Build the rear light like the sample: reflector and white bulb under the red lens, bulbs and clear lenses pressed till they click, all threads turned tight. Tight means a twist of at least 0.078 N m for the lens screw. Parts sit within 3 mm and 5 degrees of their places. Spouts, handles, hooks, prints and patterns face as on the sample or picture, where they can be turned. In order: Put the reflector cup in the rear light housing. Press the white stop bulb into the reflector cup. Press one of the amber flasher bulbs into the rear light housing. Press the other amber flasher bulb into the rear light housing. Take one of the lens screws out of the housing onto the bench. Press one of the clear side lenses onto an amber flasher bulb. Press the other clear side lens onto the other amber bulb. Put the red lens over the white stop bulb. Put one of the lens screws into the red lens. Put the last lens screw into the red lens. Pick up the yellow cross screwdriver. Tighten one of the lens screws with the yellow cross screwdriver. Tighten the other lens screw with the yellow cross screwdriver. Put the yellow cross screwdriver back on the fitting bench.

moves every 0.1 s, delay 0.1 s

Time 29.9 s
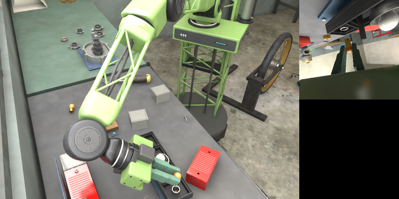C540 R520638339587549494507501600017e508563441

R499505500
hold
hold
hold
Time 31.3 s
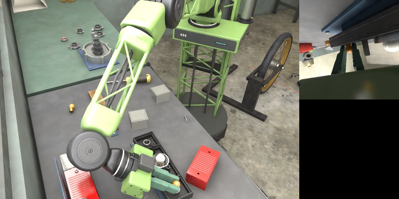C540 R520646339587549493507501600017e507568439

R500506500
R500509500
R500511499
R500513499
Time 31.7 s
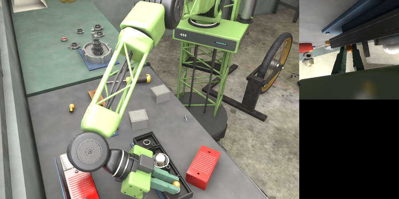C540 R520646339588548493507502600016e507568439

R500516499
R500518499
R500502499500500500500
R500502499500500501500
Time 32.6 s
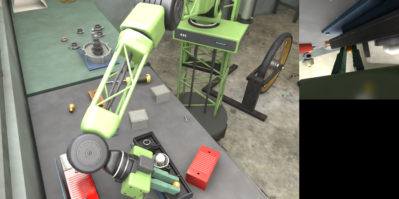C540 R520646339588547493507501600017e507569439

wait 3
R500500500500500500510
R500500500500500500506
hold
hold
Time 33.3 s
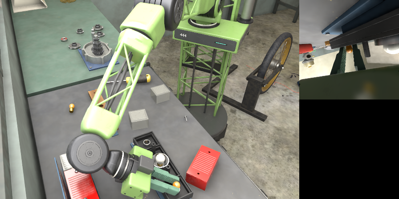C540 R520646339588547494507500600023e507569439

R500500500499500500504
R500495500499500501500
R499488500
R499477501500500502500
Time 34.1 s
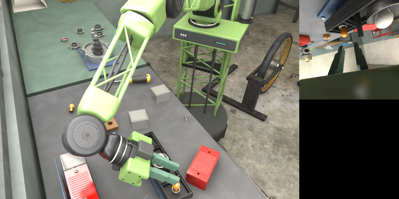C540 R518634341586550495505502600027e507560442

R465504541500485513500
R460511545498479517500
R456514546496474521500
R456513545494472523500
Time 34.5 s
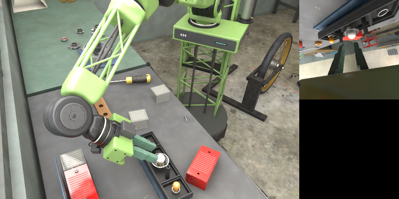C540 R503635357575565511484502599027e503552448

R455513543491471524500
R454512542488470523500
R454510541486470522500
R454511538484471520500
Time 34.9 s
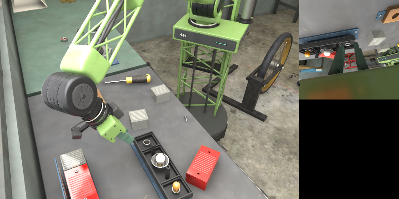C540 R481641379537590525439503580027e506532458

R455509537483471518500
R456508535481471516500
R459508532480471513500
R465506528481475510500
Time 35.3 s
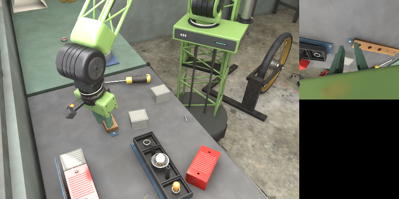C540 R462645394506600507411502546027e504512473

R472505523484480507500
R477504520485482505500
R480503517487484503500
R482502516489487502500
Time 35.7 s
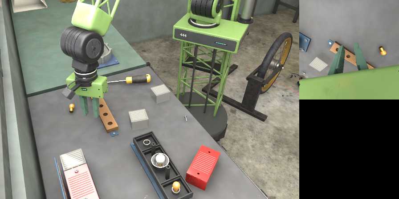C540 R450647404498599483401500517027e499504485

R483503515490488501500
R482503517491489501500
R481503518491490500500
R479503521491490500500
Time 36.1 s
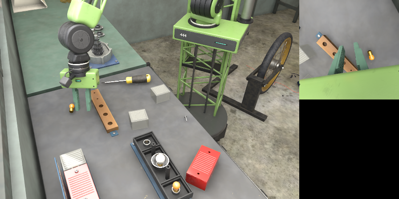C540 R443648411500595469400500499027e491503493

R474505527492490499500
R473506529494491499500
R479509524496495500500
R487511515498498500500
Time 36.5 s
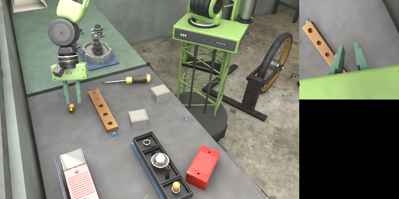C540 R433650422505591460401500487027e482503500

R494512506
R497510502
R500505500
hold
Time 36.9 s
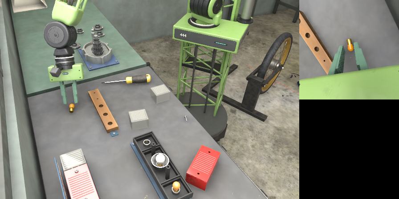C540 R429655426506591458401500485027e478506501

hold
R500502500
R499504500
R499508500
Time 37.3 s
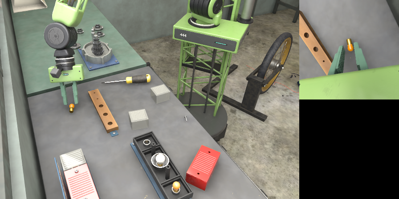C540 R429655426506591458401500485027e477507501

R499510500
R499509500
R500507500
R500504500
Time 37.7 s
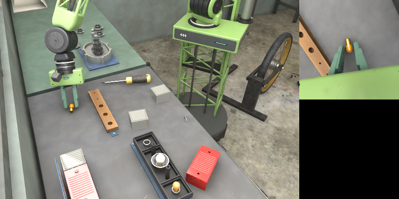C540 R429659426506591458401500485027e476509499

R500502500
hold
R500500500
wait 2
R500500500500500500484
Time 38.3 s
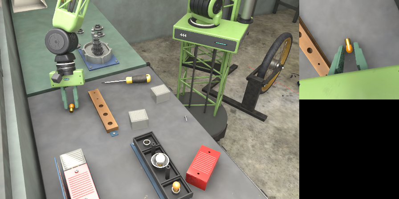C540 R429660426506591458401500485027e475510499

hold
hold
hold
hold
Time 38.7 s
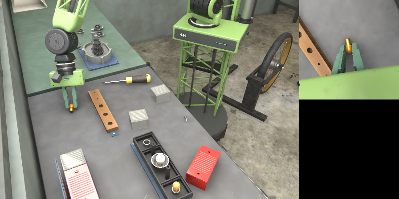C540 R429660426506591458401500485017e475510499

hold
R500499500
R500495500
R501490499
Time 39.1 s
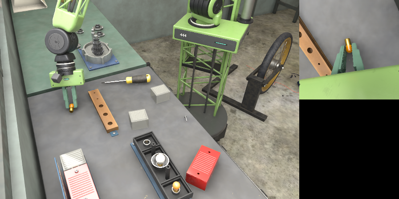C540 R429660426506591458401500485017e475510499

R505486497500501500500
R510485494501502500500
R518488489504506500500
R525493485507509501500
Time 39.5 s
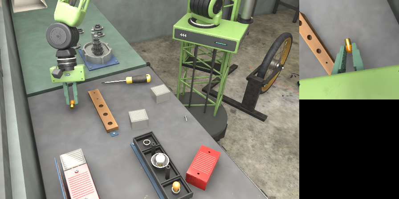C540 R432654424505591459401500488017e479506500

R525495486508511501500
R520496490508511500500
R516497492508511499500
R514497492509511499500
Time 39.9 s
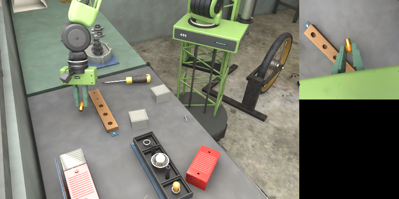C540 R442652418499596471400500506017e491502493

R514496493509512499500
R515497493510513498500
R517496492511515497500
R518496490512517497500
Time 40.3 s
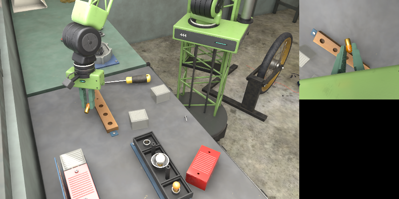C540 R448650415497599484403501523017e496502489

R522495487514521495500
R527494484516525492500
R531492481518529488500
R533491479519532485500
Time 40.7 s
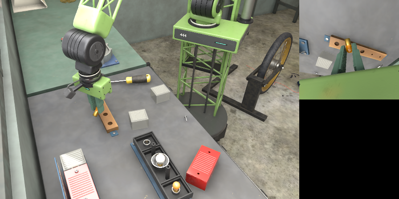C540 R461647408508599509419501559017e502510477

R534491476518533482500
R535491475515534479500
R534491475512534477500
R531491474509534475500
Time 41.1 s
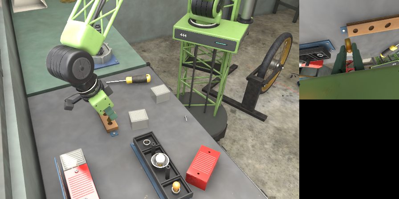C540 R474643398538590520453500588017e500520469

R530491473506534474500
R530491473502535474500
R531490473499534475500
R534489471497532476500
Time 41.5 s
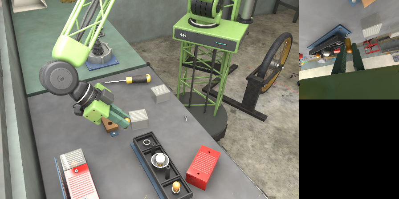C540 R487639387573568498502501600017e493529467

R533493472496525481500
R526499479497515489500
R516506487498507496500
R508512494
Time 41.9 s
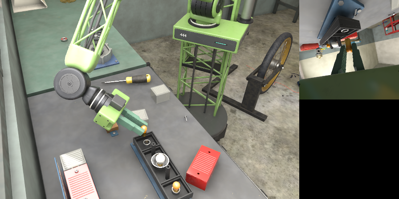C540 R500637377583549472531501595017e494528467

R503512498499501500500
R500508499
R499503500
R499501500
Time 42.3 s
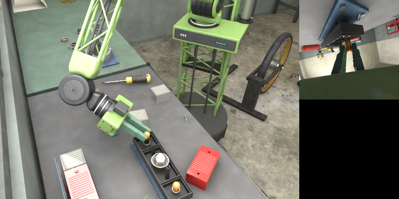C540 R501641376582549471533502594017e494531465

hold
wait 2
R500500500500500500490
R501501500
R501502500
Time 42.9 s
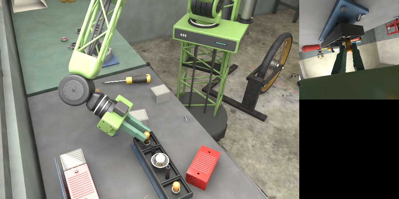C540 R501642376582549471533502594017e494531465

R500504500
R500505501
R500506500
R500506500
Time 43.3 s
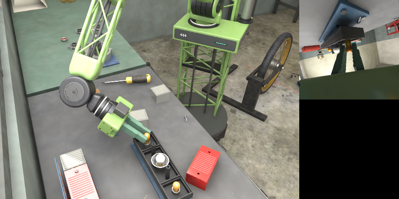C540 R502643376582549471533502594017e494532465

R500506500
R500505500
R500506500
R500506500
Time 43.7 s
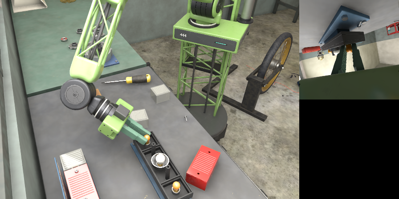C540 R502646376582549471533502594017e493533464

R500509500
R500511500
R500514500
R501516499
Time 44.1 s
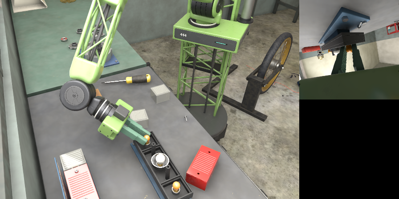C540 R501646376583547470533502594016e492534463

R500501499500500500500
R500502499501500501500
hold
hold
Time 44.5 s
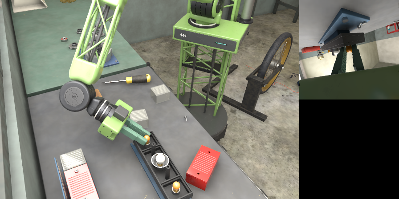C540 R501646376583548471533502595016e493534464

hold
hold
R500500500
hold
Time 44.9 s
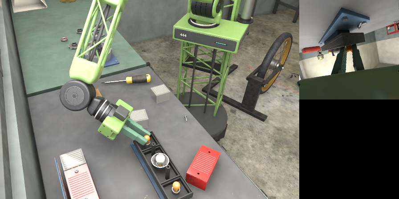C540 R501646376583548471533501595017e493534464

hold
hold
R500500500500500500510
R500500500500500500506
hold
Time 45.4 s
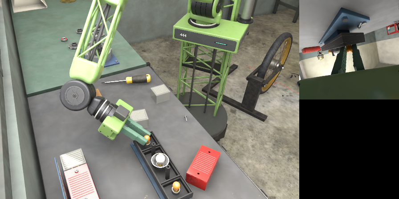C540 R501646376583548471533502594026e493533464

hold
R500500500500500500504
R500496500
R500490500
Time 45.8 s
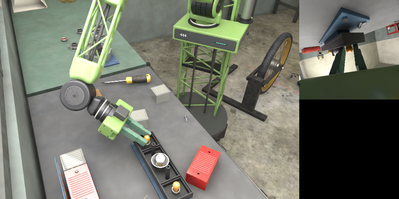C540 R501645376583548471533502594027e493533464

R500484502501496503500
R501480504502490506500
R502485509502479510500
R503495515502468515500
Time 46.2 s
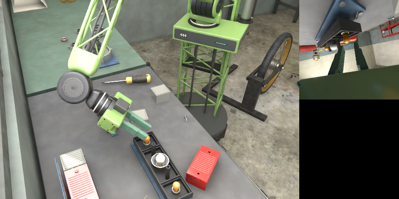C540 R502638378582556485516502599027e497530464

R501504517500462519500
R499506517497460521509
R497508515494459520500
R496508513492459519500
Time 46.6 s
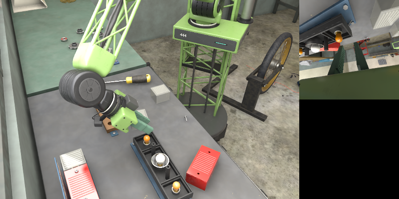C540 R502640385563575521466502594031e504530459

R495508511489459518500
R496507509486459516500
R496506506483459514500
R497506504482459511500
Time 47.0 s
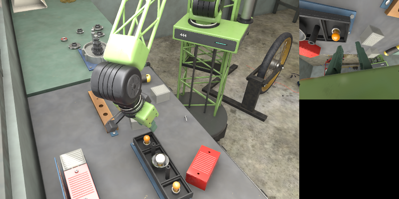C540 R499643389520593530414502551036e522519459

R499505502481459508500
R501505501479459505500
R501504501481463502500
R502504501484469500500
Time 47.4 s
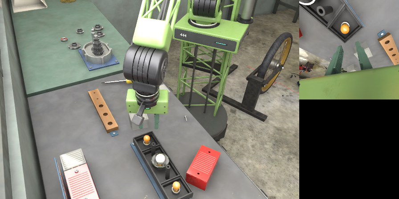C540 R499645390501600510400501499036e528509465

R503507500486473498500
R504510502489478497500
R504515503492484497500
R504519502495490498500
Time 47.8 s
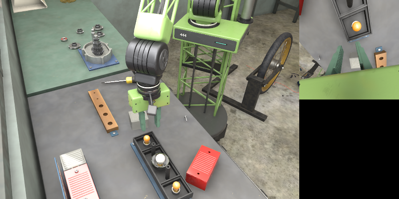C540 R501649390504600491408500462036e528503471

R502516501
R500510500
hold
hold
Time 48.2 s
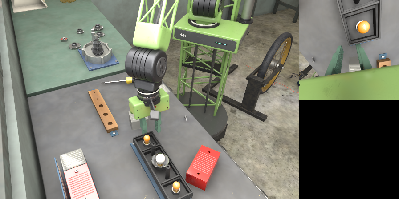C540 R501655391506599489410500456036e526505469

hold
R500502500
R501503499
R501505499
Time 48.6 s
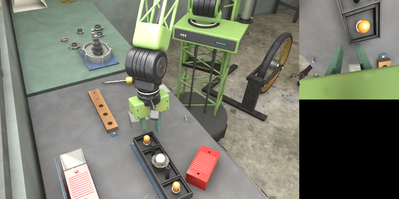C540 R501655391506599489410500456036e526505469

R501507499
R500508499
R501507499
hold
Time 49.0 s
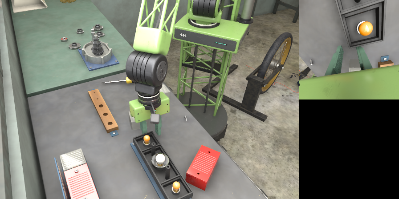C540 R502658390506599489410500456036e525508467

R500501500
R500502500
R500503500
R500503500
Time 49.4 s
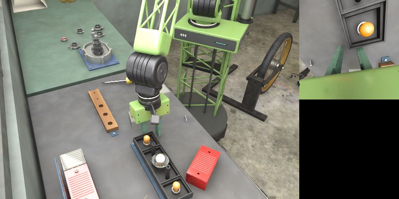C540 R502658390505599489410500456036e525508467

R500504500
R500504500501500500500
hold
hold
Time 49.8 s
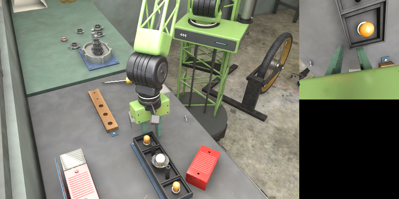C540 R502659390505599489410500457036e525508467

hold
R500503501
R499503501
R497503502
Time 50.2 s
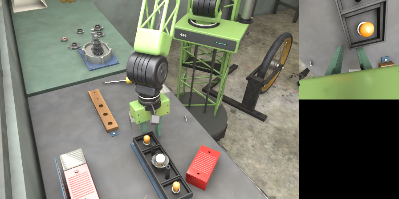C540 R502659390505599489410500456036e526508467

R495503503
R494503504
R494503504
R495503504
